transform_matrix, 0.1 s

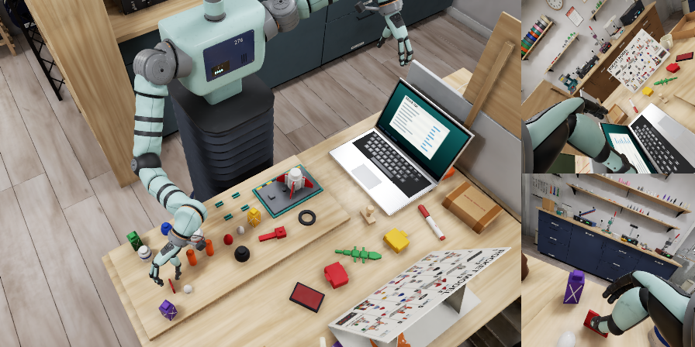R 518 -501 83, 40 -19 -90, -19 -97 12, 33, tips 13 17 105, 18 62 105, 3 62 105. L 437 339 440, 0 0 -100, -100 0 0, 81, tips 13 10 103, 18 -89 104, 3 -90 105. Base. Camera 1097 -550 1254, -51 32 -80, 56 83 -2
right matrix: 0.898 -0.190 0.398 0.518 -0.121 -0.974 -0.191 -0.501 0.424 0.123 -0.897 0.083; gripper: 0.033; thumb: 0.013 0.017 0.105; index: 0.018 0.062 0.105; middle: 0.003 0.062 0.105
left matrix: 0.001 -1.000 -0.003 0.437 -1.000 -0.001 0.001 0.339 -0.001 0.003 -1.000 0.440; gripper: 0.081; thumb: 0.013 0.010 0.103; index: 0.018 -0.089 0.104; middle: 0.003 -0.090 0.105
base: 0.000 0.000 0.000

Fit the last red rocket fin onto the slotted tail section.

right matrix: 0.898 -0.190 0.398 0.518 -0.121 -0.974 -0.190 -0.500 0.424 0.122 -0.898 0.077; gripper: 0.028; thumb: 0.013 0.021 0.105; index: 0.018 0.059 0.105; middle: 0.003 0.059 0.105
left matrix: 0.001 -1.000 -0.003 0.437 -1.000 -0.001 0.002 0.339 -0.002 0.003 -1.000 0.440
